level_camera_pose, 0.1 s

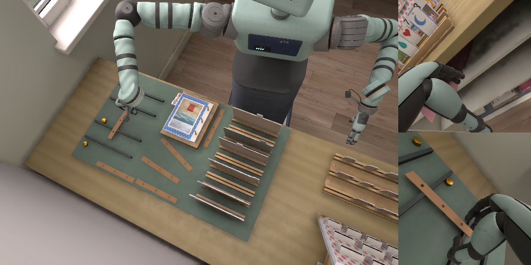R -400 994 511, 9 100 -3, -89 9 45, 19, tips 14 17 90, 14 60 91, 5 36 62. L 520 1111 430, 0 100 1, 26 -1 96, 81, tips 13 10 103, 18 -89 104, 3 -90 105. Base. Camera 1832, -10 92 37, 99 10 0
R400748378509600497411509545019t500500500i500500500m500500500 L630778357500600501526499596081t500500500i500500500m500500500 B500500500

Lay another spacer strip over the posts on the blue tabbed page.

R391749376502600500411502545018
